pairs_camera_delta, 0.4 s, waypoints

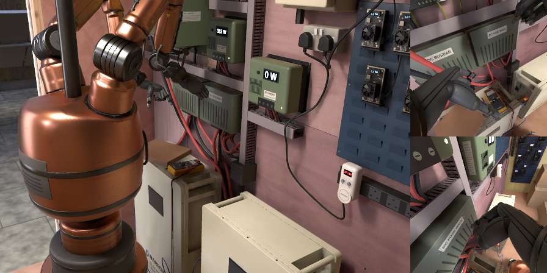R 6 -160 1487, 51 35 78, 60 51 -62, 0, tips 18 37 67, 15 39 104, 5 37 62, -9 34 56. L -180 -127 1605, 26 95 -15, -86 16 -48, 61, tips 13 11 103, 13 -89 104, 5 -37 63, -9 -34 56. Camera 754, 2 -93 -36

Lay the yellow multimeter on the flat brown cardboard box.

R: position x=-59 y=+69 z=+44 rotation rx=+8.7 ry=-7.2 rz=+22.9 thumb thumb_x=+0 thumb_y=+0 thumb_z=+0 index index_x=+0 index_y=+1 index_z=+1 middle middle_x=+0 middle_y=-1 middle_z=+0 ring ring_x=+0 ring_y=+0 ring_z=+0 | L: position x=+0 y=+5 z=+2 rotation rx=+0.0 ry=-0.1 rz=-0.1 thumb thumb_x=+0 thumb_y=+0 thumb_z=+0 index index_x=+0 index_y=+0 index_z=+0 middle middle_x=+0 middle_y=+0 middle_z=+0 ring ring_x=+0 ring_y=+0 ring_z=+0
